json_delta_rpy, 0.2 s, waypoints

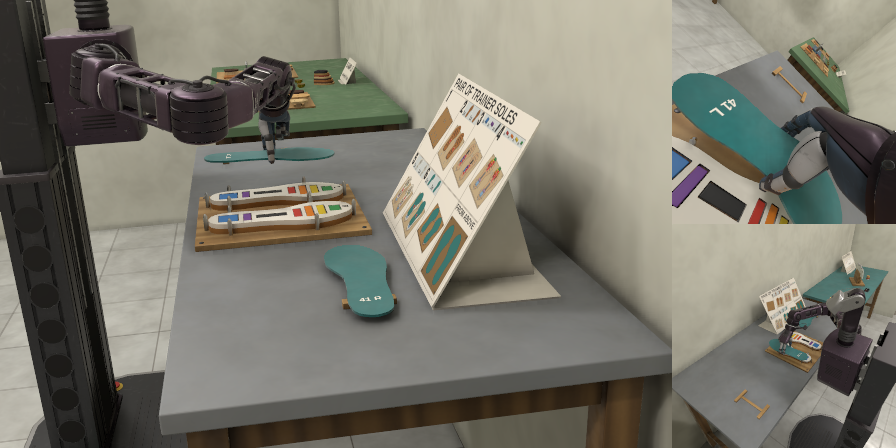R 381 -77 98, 1 1 -100, -1 100 1, 65, tips 13 2 105, 20 80 107, 5 80 105, -8 35 47, -18 35 43. Base. Camera 342 -1641 502, 10 93 -34, 99 -13 -5

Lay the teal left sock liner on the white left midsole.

{"arm": {"position": {"x": 4.1, "y": -50.0, "z": -13.3}, "rotation": {"roll": -0.3, "pitch": 0.2, "yaw": 0.0}, "grip": 0.62, "thumb": {"thumb_x": 0.1, "thumb_y": 10.8, "thumb_z": 0.5}, "index": {"index_x": -0.1, "index_y": -0.6, "index_z": -0.1}, "middle": {"middle_x": 0.0, "middle_y": -9.7, "middle_z": -0.7}, "ring": {"ring_x": -0.1, "ring_y": -0.3, "ring_z": 0.3}, "little": {"little_x": 0.4, "little_y": -0.4, "little_z": 0.3}}}
